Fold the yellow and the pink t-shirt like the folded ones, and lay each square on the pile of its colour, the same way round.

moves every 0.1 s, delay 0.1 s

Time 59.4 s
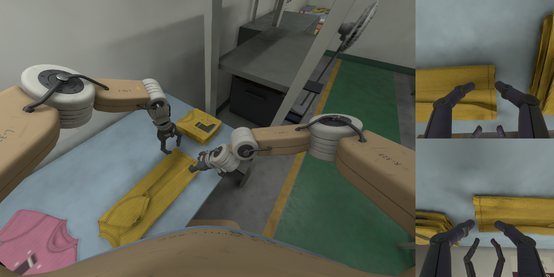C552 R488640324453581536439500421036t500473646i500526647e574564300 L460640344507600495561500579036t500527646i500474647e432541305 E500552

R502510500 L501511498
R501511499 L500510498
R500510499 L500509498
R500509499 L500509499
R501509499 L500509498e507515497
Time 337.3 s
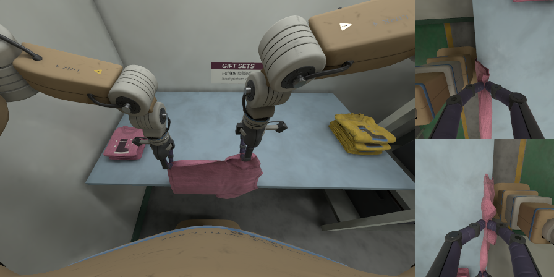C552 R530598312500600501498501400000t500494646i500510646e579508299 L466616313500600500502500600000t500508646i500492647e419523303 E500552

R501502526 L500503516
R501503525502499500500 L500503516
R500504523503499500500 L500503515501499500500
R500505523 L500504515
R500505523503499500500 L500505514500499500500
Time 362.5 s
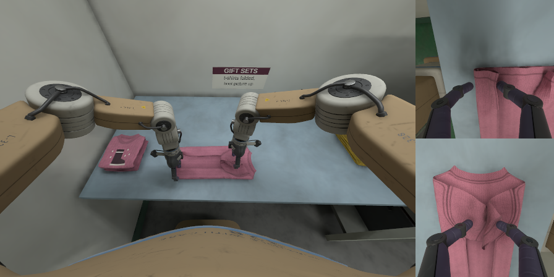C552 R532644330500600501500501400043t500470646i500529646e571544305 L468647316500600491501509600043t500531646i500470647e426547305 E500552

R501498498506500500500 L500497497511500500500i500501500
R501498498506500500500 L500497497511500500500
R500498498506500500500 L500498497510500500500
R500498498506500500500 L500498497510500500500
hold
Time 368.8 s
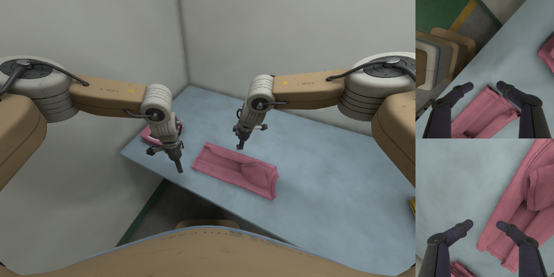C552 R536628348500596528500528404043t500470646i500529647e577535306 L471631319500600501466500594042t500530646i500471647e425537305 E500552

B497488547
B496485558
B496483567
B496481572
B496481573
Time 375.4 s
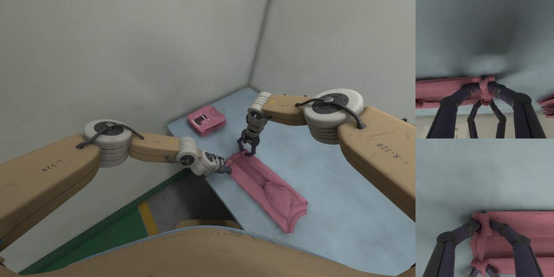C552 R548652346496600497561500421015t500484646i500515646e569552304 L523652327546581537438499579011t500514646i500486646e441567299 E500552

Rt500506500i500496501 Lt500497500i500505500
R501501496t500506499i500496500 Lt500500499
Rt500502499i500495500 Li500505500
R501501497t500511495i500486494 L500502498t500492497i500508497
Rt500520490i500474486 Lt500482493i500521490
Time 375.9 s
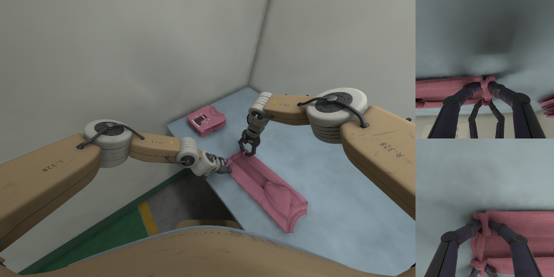C552 R549652346496600497561500421008t500488647i500512647e570551305 L524652327546581537438500579008t500514646i500489647e442568299 E500552

Rt500527485i500465478 Lt500474487i500531480
Ri500467479 Lt500475486i500534478
hold
Rt500524486
hold
R500499497 L499500499
R501493496 L499494498
R502487496 L500488497
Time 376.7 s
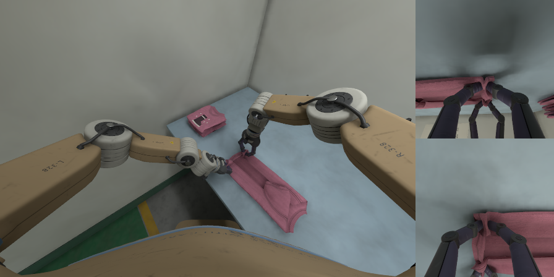C552 R549652346496600497561500421002t500491645i500510645e570551304 L524652326546581536438500579002t500509645i500491646e442568298 E500552

R502483495 L502483496
R503481494 L502482495e501488505
R503482493 L502482494
R504482493 L504482494
R504481492 L505482494
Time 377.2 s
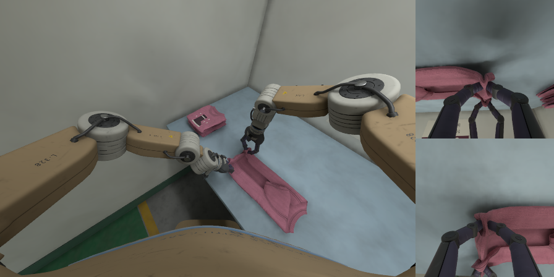C552 R550643343496600497561500421002t500491645i500510645e577544305 L525643324546581537438500579002t500509645i500491646e441563300 E500552

R506481491 L505482492
R506482489 L506481490
R507482488 L507482488
R509482487 L508482487
R509483487 L508483488
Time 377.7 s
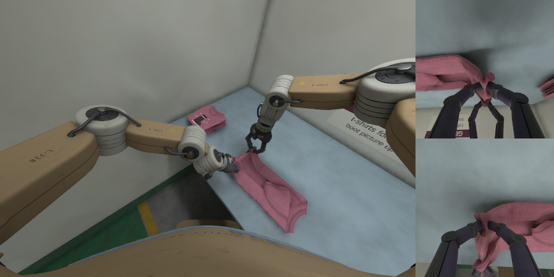C552 R554634339496600497561500421002t500491645i500510645e585537304 L528635320546581536438500579002t500509645i500491646e443559301 E500552

R505489491 L505488492
R501495496 L502495496
hold
hold
hold
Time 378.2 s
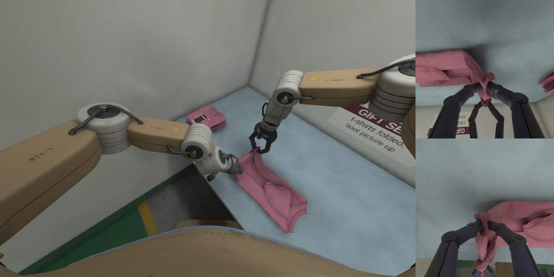C552 R556631336496600497561500421002t500491645i500510645e590534303 L531631317546581536438500579002t500509645i500491646e446557301 E500552

hold
hold
R498499498
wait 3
B498498500
B490492500
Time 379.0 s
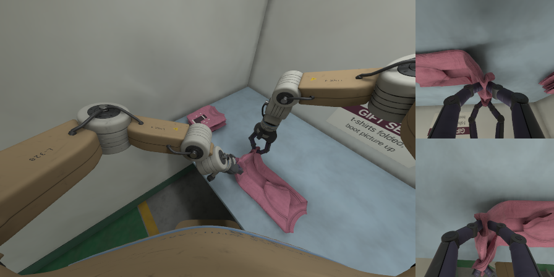C552 R555631336496600497561500421002t500491645i500510645e590534303 L531631317546581536438500579002t500509645i500491646e446557301 E500552

R500498498 B480484501
B470477501
B463471500
B458467499
B455464500
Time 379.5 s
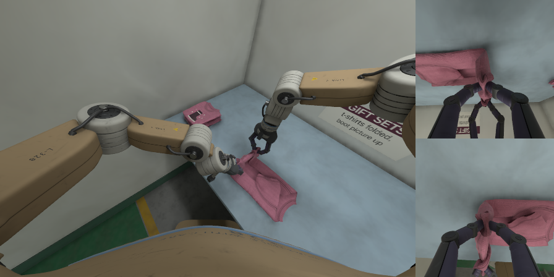C552 R555631336496600497561500421002t500491645i500510645e593534300 L531631317546581536439500579002t500509645i500491646e448557299 E500552

B455464500
B459467500
B465472500
B473479500
B482486500
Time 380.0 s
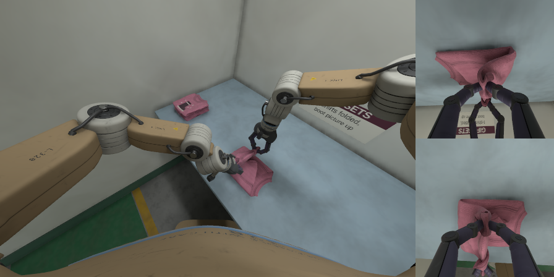C552 R555631337496600497561500421002t500491645i500510645e589534304 L530631318546581537438499579002t500509645i500491646e445557302 E500552

hold
hold
hold
hold
hold
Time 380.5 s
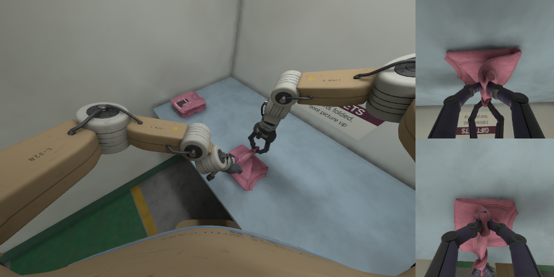C552 R555631336496600497561500421002t500491645i500510645e590534303 L530631318546581536438500579002t500509645i500491646e446557301 E500552

R500498497 L500498498
hold
hold
hold
hold
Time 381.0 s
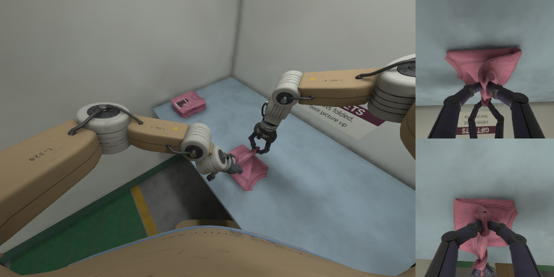C552 R555631336496600497561500421002t500491645i500510645e590534303 L530631318546581536438500579002t500509645i500491646e446557301 E500552

hold
hold
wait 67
Le494518495
L499498498e490535489
Le491540485
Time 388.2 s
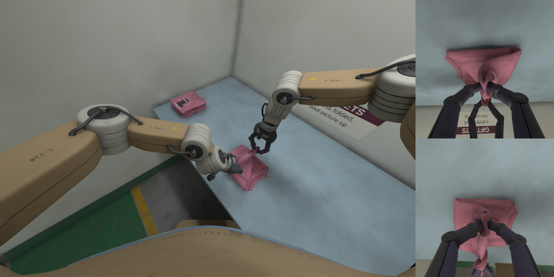C552 R555631336496600497561500421002t500491645i500510645e590534303 L531631318546581536439500579002t500509645i500491646e445560301 E500552

Le494539482
Le497537479
Le500535477
Le502533475
L500499499e504530474
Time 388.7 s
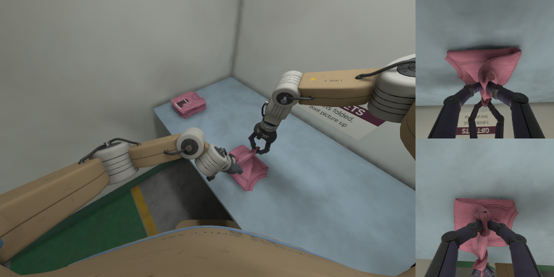C552 R555631336496600497561500421002t500491645i500510645e590534303 L530631318546581536439500579002t500509645i500491646e442580290 E500552

R502501496502500500500 L502502496502500500500e504521480
R506505492504500501500 L505506492505500501500e501509490
R509507489505500503500 L508507490506500501500
R509508489505500503500 L509508489506500501500
R508508490505500502500 L508508490506500501500
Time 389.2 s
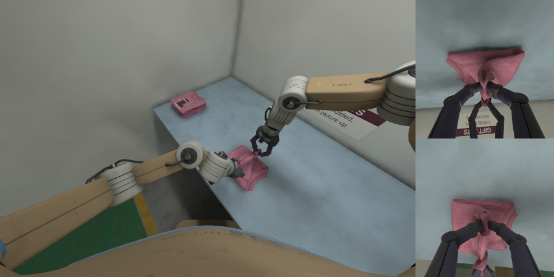C552 R558633334494600501561505421002t500491645i500510645e596535301 L533634315545580540439495579002t500509645i500491646e444590282 E500552

R507508491505500502500 L507508491506500501500
R506509492505500502500 L505508493506500501500
R505510493504500502500 L504509494505500501500
R504510494504500502500 L504510494504500501500
R503511495504500502500 L503511495504501501500
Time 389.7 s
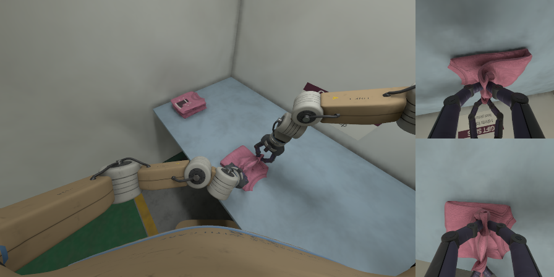C552 R561640330490599511561515422002t500491645i500509645e606540297 L537640312543576548439485578002t500509645i500491646e446587284 E500552

R503511495504500502500 L502511495505501501500
R503510495504500502500 L503510495505500501500
R504507495504500502500 L503507495504500501500
R504504494504500502500 L503504495504501502500
R502501495503500501500 L502502495
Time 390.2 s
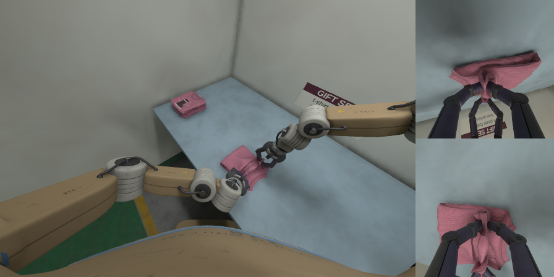C552 R563645329486598517560522423002t500491645i500509645e610543294 L539645310541574554440478577002t500510645i500491646e449586285 E500552

R500499497 L500500497501500500500
hold
hold
hold
hold
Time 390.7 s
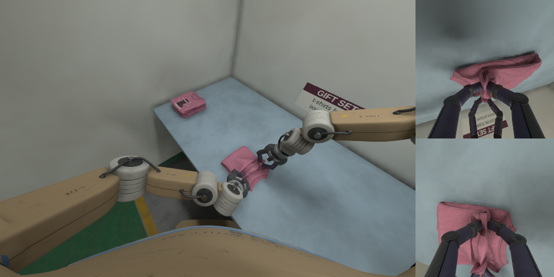C552 R564646328485597519560524424002t500491645i500509645e612544292 L539646309541573555440476576002t500510645i500491646e450585285 E500552

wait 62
Rt500523487i500469481 Lt500477487i500532480
R499498499500500499500t500511493i500483490 Lt500489493i500518489
R499498499499500499500t500491499i500505499 L499498500499500499500t500508499i500495498
R499498500t500481501i500519502 Lt500519501i500481501
R499498500499500499500t500480501i500522502 L498498500499500499500t500520501i500478502
R499498500499500499500t500487501i500517502 L498498500499500499500t500514501
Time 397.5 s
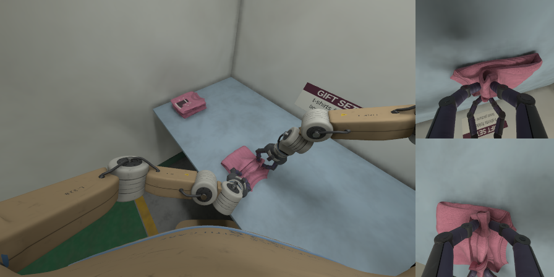C552 R564645328487597518560523424033t500474646i500523646e611544293 L539645309542573554440478577032t500526646i500477646e450585285 E500552

R498497500499500499500t500496500i500507501 L498498500499500499500t500504500i500493501
R498497500499500499500i500501500 L498498499499500499500i500499500
R498498499499500499500t500501500 Lt500499500
R499498499499500499500i500499500 L499498500499500499500i500501500
R499498500499500499500
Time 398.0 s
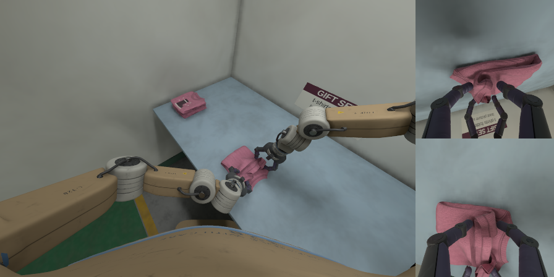C552 R564645328488598516561520423043t500470646i500529646e610543294 L539645309543573553440480577043t500530646i500471646e448586285 E500552

R499498500499501499500 L499498500499500499500
R498498499499500499500 L498498500499500499500
R498498499499500499500 L498498499499500499500
hold
L499499499
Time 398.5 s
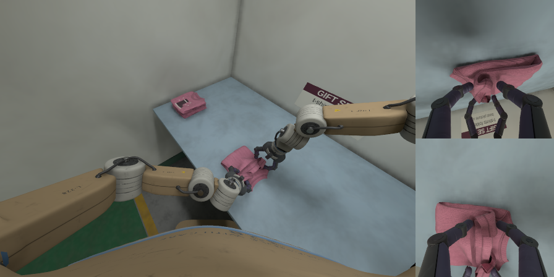C552 R563645328490598514561518422042t500470646i500529647e608543295 L539645310544574551439482578042t500530646i500471646e448586285 E500552

hold
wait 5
B499499500
B498498500
hold
hold
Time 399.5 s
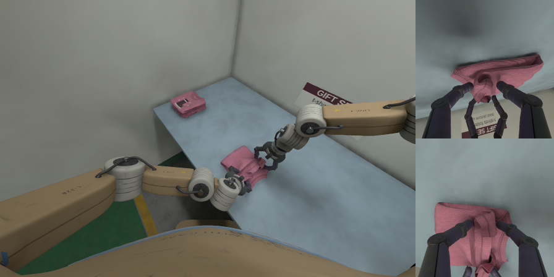C552 R564645328490598514561518422042t500470646i500529647e608543295 L539645310544574551439482578042t500530646i500471646e448586285 E500552

hold
B499500500
B498499500
hold
B499499500
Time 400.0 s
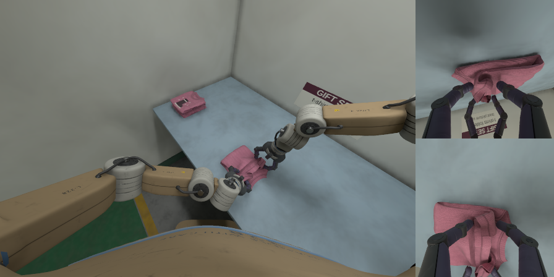C552 R564645328490598514561518422042t500470646i500529647e608543295 L539645310544574551439482578042t500530646i500471646e448586285 E500552

B498499500
B498498500
B498498500
B498498500
B497498500
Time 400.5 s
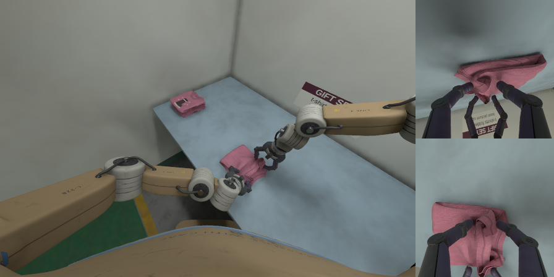C552 R563645328490598514561518422042t500470646i500529647e608543295 L539645310544574551439482577042t500530646i500471646e447586285 E500552

R499498499 B497498500
B497497500
B496497500
B496497500
B496497500
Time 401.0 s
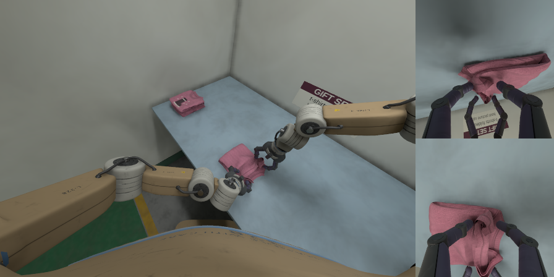C552 R563645328489598514561518422042t500470646i500529647e608543295 L539645310544574551439482577042t500530646i500471646e447586285 E500552

B496497500
B496497500
B496497500
B496497500
B496497500
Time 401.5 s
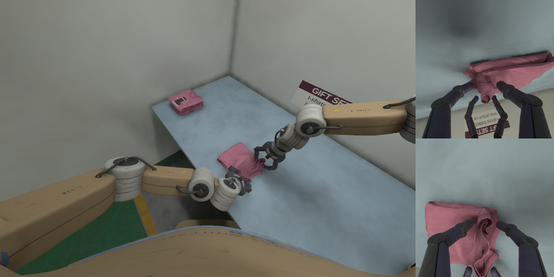C552 R563645328490598514561518422042t500470646i500529647e608543295 L539645310544574551439482577042t500530646i500471646e448586285 E500552

B496497500
B495496500
B495496500
B496497500
B496497500
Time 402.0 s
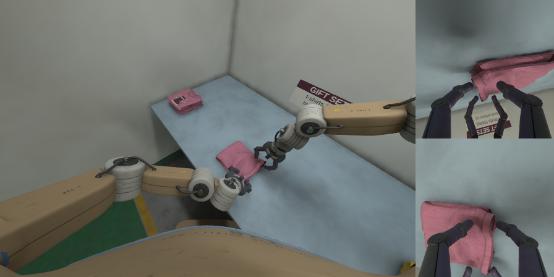C552 R563645328489598514561518422042t500470646i500529647e608543296 L539645310544574551439482577042t500530646i500471646e447586285 E500552

B496497500
B496496500
B496496500
B496497500
B496497500
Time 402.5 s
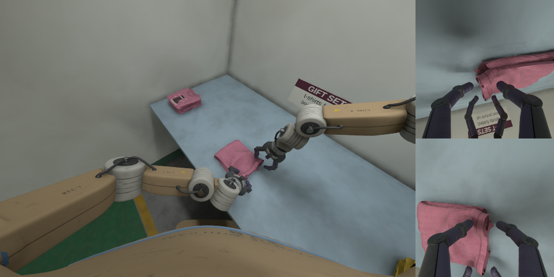C552 R563645328489598514561518422042t500470646i500529647e608543295 L539645310544574551439482577042t500530646i500471646e447586285 E500552

B496497500
B496497500
B496498500
B497498500
B497498500
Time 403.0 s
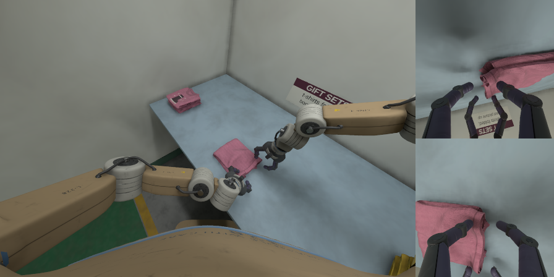C552 R563645328489598514561518422042t500470646i500529647e608543295 L539645310544574551439482577042t500530646i500471646e447586285 E500552

B497497500
B497498500
B498498500
B498498500
hold
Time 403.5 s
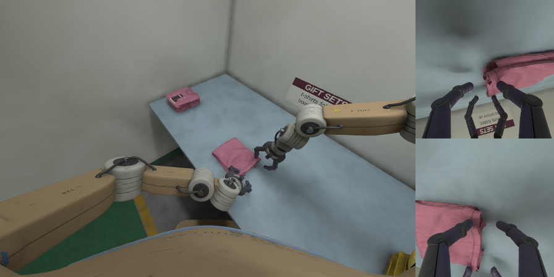C552 R563645328490598514561518422042t500470646i500529647e608543295 L539645310544574551439482577042t500530646i500471646e447586285 E500552

B499499500
B499499500
hold
hold
hold
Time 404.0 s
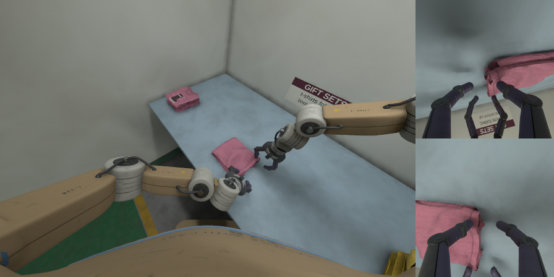C552 R563645328490598514561518422042t500470646i500529647e608543295 L539645310544574551439482577042t500530646i500471646e447586285 E500552

B498499500
B497498500
hold
hold
hold
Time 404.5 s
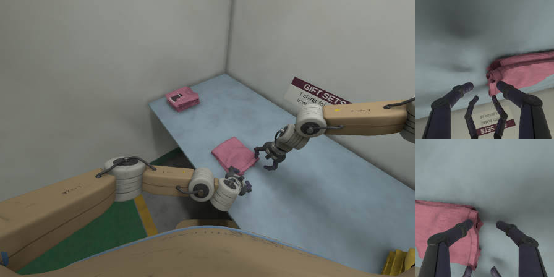C552 R563645329489598515561518422042t500470646i500529647e608543296 L539645310544574551439482578042t500530646i500471646e447586285 E500552

hold
hold
hold
hold
hold
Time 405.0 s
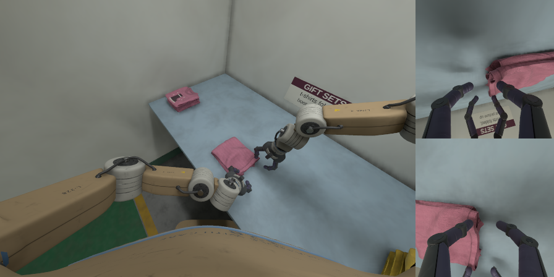C552 R563645328490598514561518422042t500470646i500529647e608543295 L539645310544574551439482577042t500530646i500471646e448586285 E500552

hold
Le504492506
Le509482513
Le513476515
Le514475513
Le516474511
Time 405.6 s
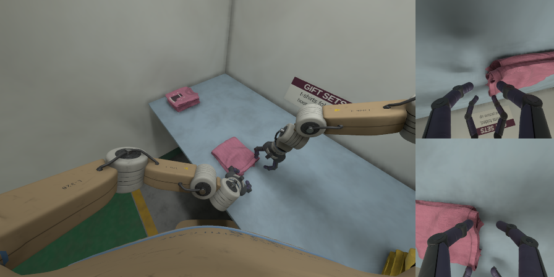C552 R564645328490598514561518422042t500470646i500529647e608543295 L539645310544573552439482577042t500530646i500471646e451580289 E500552

R499494499t500488500i500512500 L499494498t500501500i500499500e513478509
R499486498t500476500i500524500 L499486497e505488506
R498479498t500474500i500527500 L498480496e499495503
R498478498 L498478497
R498482498 L497481496
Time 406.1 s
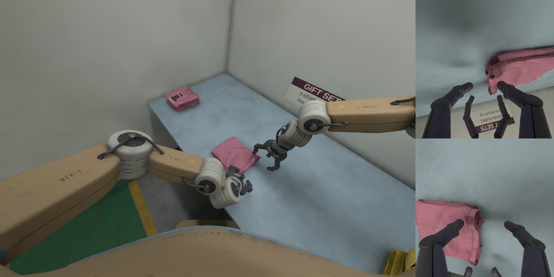C552 R563640328489598515561518422084t500449646i500549647e609540295 L538641309544574551439482577044t500531646i500470646e454571293 E500552

R498488498 L496484496
R496491499 L496486497499502502500
R494495500498500499500 L495487498499506506500
R491498502497500498500 L493489499498509509500
R486498505498500498500 L491489499497510511500
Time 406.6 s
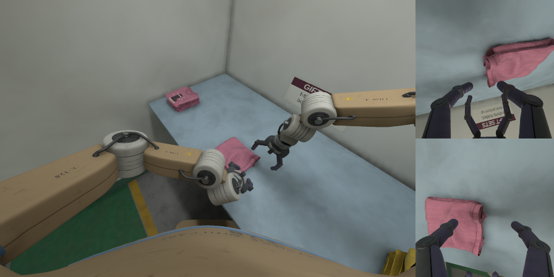C552 R562635328490599514561517422100t500442646i500558647e609537295 L537633308543576549443481580044t500531646i500470646e453571294 E500552

R482498506498500498500 L490489500497510511500
R479498507498500498500 L488489501497510511500e505480508
R477498509498500498500 L485490503497509511500e503476510
R476498511498500498500 L483490504497509510500e500474510
R474498511498500498500 L482490504497510510500e498472510
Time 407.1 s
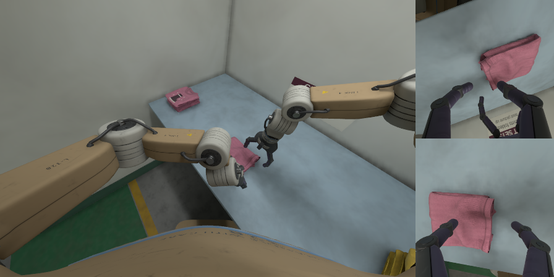C552 R553635332493599509561511422100t500442646i500558647e597537301 L531628308536586537463476590044t500531646i500470646e455563297 E500552

R474498511498500498500 L480491505498510510500e497471509
R475498510498501498500 L478491506498510511500e496472508
R477498510498500498500 L477491507497510511500e495473507
R479498509498500498500 L475491508497510511500e494472506
R481498507498500498500 L473492509497510510500e493470505
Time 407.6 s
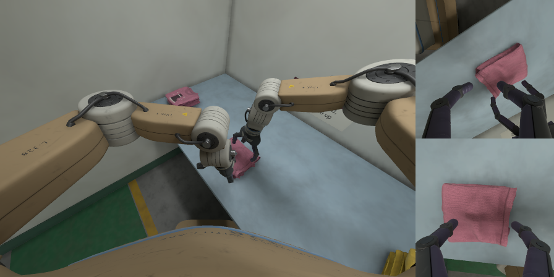C552 R541635338497600504561505421100t500442646i500558647e579538305 L520624311525593528485476596044t500531646i500470646e453548301 E500552

R486498505498500498500 L472493510497510510500e492469504
R490499503498500499500 L470493510497510510500e491475504
R495499501498500499500 L468493511497509511500
R498500500 L467494512497509511500e492483501
R499501499 L465494513497510511500e490481501
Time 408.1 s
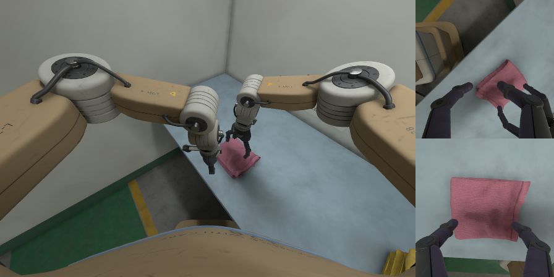C552 R534635341500600499561500421100t500442646i500558647e566540305 L503621318509598519509481598044t500531646i500470646e447532304 E500552

R500503498 L465494514497510510500e493478499
R500505499 L463495515497510510500e493482499
R500507499 L461496515498510510500e491489500
R500508498 L459496515498510510500e491491500
R500509498 L457497516497510511500
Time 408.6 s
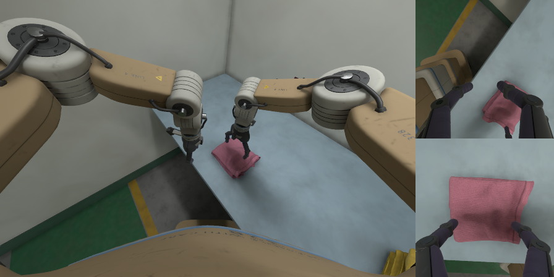C552 R534638341500600500561500421100t500442646i500558647e566541305 L485619325495599514528488595044t500531646i500470646e443525304 E500552

R500509498 L457497517497509511500
R500510498 L456498518498509510500
R500508498 L464498513498508508500
L482498506
hold
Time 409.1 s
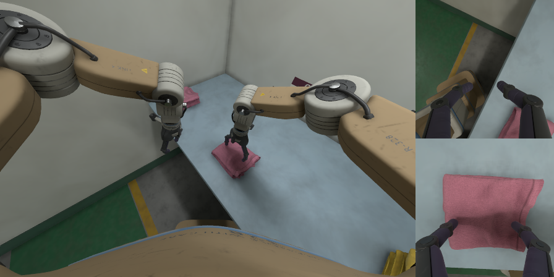C552 R534643341500600499561500421100t500442646i500558647e564545304 L462618334479597511546500589044t500531646i500470646e437521303 E500552

L501499498
hold
hold
hold
R502498498
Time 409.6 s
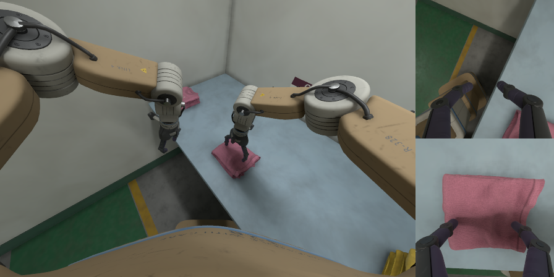C552 R534643341500600500561500421100t500442646i500558647e564545305 L462618335479597511546500589044t500531646i500470646e437521304 E500552

hold
hold
hold
R500501498
R500503498
R500505498
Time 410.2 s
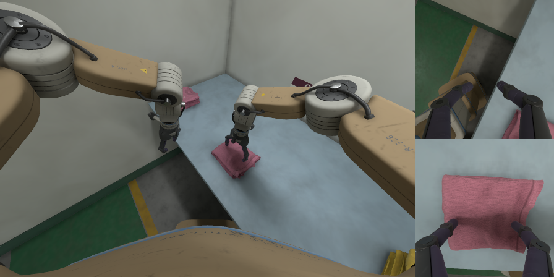C552 R534643341500600500561500421100t500442646i500558647e565546305 L462618335479597511546500589044t500531646i500470646e438521304 E500552

R500506499
R500507499
R500507498
R500508498
R501507498
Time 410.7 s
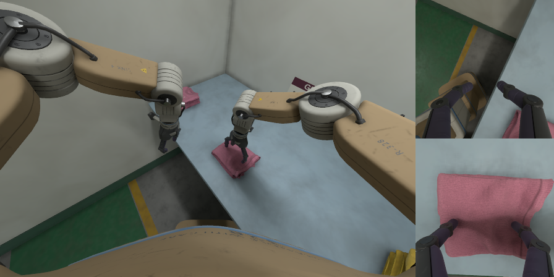C552 R534648341500600499561500421100t500442646i500558647e563549304 L462618335479597511546500589044t500531646i500470646e438521304 E500552

R501505498
R500504498
R500502498
hold
hold
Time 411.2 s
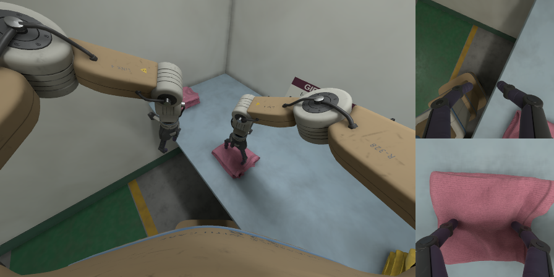C552 R534651341500600500561500421100t500442646i500558647e562551303 L462618335479597511546500589044t500531646i500470646e438521304 E500552

Rt500499500
R501499498500501500500
R501499498500502500500
R501500498500504500500
R501500498500508499500
R501499498500512499500
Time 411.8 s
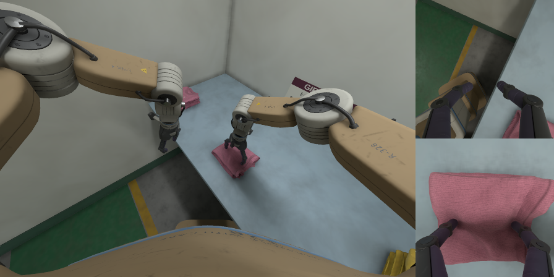C552 R534651341500600500558500418100t500441646i500558647e562552303 L462618335479597511546500589044t500531646i500470646e438521304 E500552

R500499498500515500500
R501500497500517500500
R502500497500519500500
R501499497500519500500
R501499498499519500500t500501500
